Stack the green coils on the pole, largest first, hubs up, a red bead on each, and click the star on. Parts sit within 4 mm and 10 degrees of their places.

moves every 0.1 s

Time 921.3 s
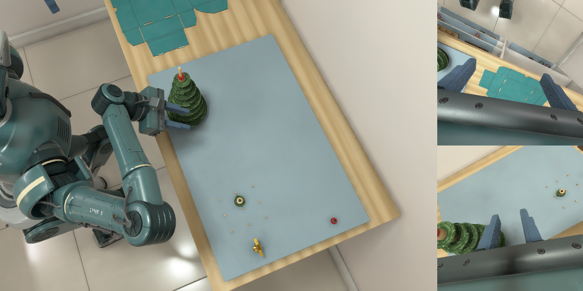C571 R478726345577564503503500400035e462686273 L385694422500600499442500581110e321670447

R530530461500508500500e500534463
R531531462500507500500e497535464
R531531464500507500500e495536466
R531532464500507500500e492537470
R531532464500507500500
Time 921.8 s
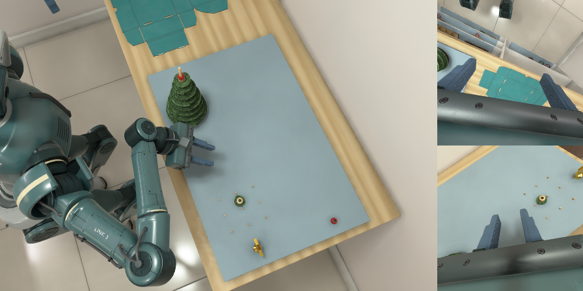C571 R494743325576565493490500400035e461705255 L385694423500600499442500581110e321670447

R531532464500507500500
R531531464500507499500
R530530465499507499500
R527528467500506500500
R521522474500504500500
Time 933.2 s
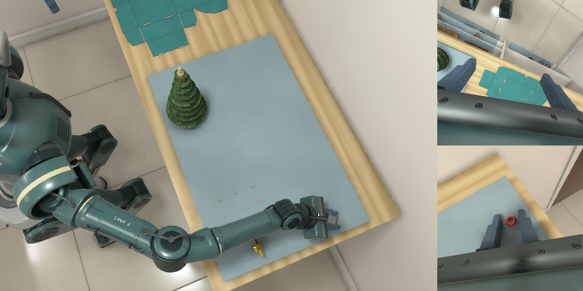C571 R582771287577564501502500400028e469720265 L385694423500600500442500581110e321670447

hold
R500500500
hold
R500500500501500500472
hold
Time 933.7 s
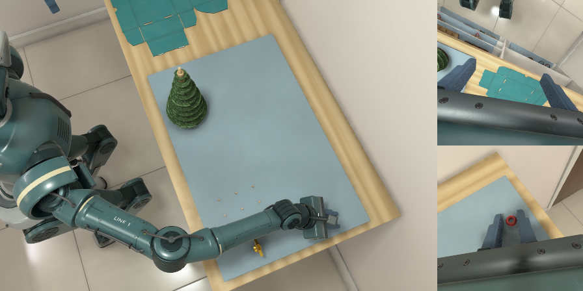C571 R582771287577564502502501400021e469720265 L385694423500600500442500581110e321670447

hold
hold
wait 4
R499495501
R496489504e498491497
R486482512
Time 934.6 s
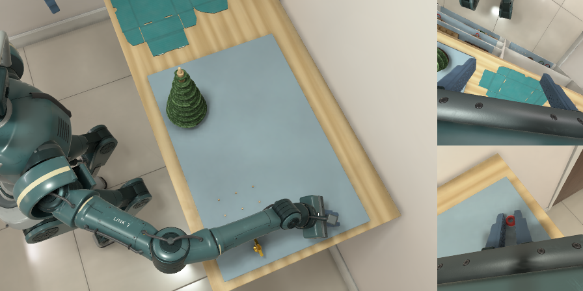C571 R581769288577564502502501400017e469719264 L385694422500600500442500581110e321670447

R475478520
R466474527
R462473531
R460473533
R460473533
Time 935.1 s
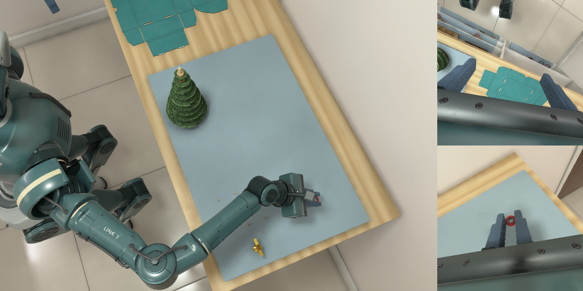C571 R564756302577564502502501400017e463714255 L385694423500600499442500581110e321670447

R460474532
R460474533e497490498
R460474533499498501500
R460474534499497501500
R459475535500497501500
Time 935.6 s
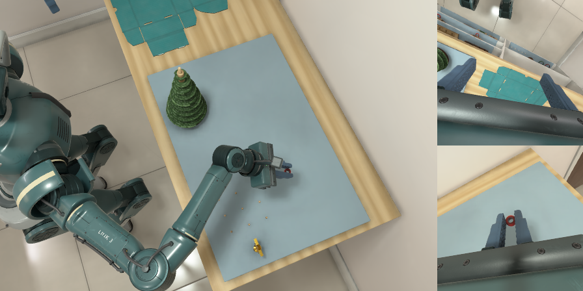C571 R545744317577564503503500400017e461710253 L385694423500600500442500581110e321670447

R459475535500497501500
R459475534500497501500e503484510
R460475534500497500500e504481514
R460475534500497500500e504479517
R460475534500497501500e505478521
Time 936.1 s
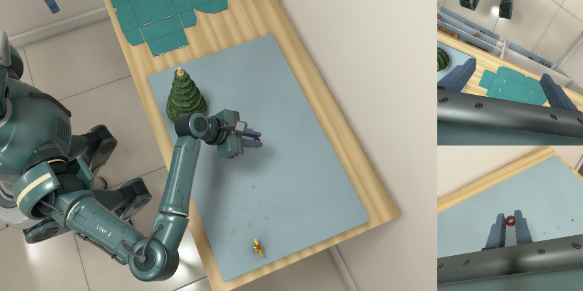C571 R522729336577564507509500400017e463702260 L385694423500600500442500581110e321670447

R460475533500497501500e504477523
R460475533e503475526
R459475534500498500500e501473528
R459475534500497500500
R459475534500497500500
